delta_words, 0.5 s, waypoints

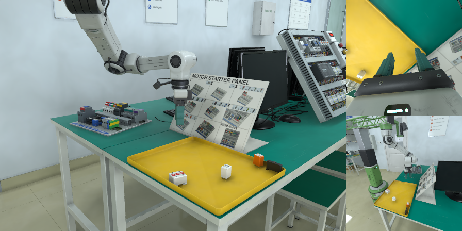R 25 295 1029, 0 100 0, -5 0 100, 57. Base. Camera 418, 0 26 96, 100 0 0

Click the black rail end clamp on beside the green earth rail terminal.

R right 161 down 18 near 118 ccw 22 B500500500
